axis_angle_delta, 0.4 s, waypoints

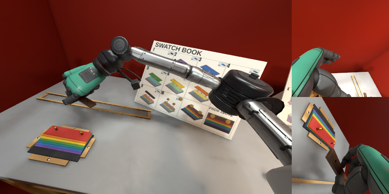R 583 73 80, 46 41 -78, -69 73 -2, 9, tips 18 30 106, 18 63 108, 6 45 63, -10 43 56, -22 42 51. L 238 328 386, 80 -49 -36, -48 -87 10, 96, tips 15 12 123, 21 -106 124, 4 -106 125, -13 -107 122, -28 -104 102. Base. Head -20 14. Camera 258 -32 305, 75 -33 -57, -32 -94 13

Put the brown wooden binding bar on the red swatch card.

right position: -7.4 2.8 -2.0; rotation: -0.02 0.01 1.00 21.3; gripper: 0.0; thumb: 0.0 0.5 -0.2; index: 0.1 -0.5 -0.2; middle: 0.0 0.0 0.0; ring: 0.0 0.0 0.0; little: 0.0 0.0 0.0
left position: 0.0 0.0 0.0
base: 0.0 0.0 0.0
head: 0.2 0.0
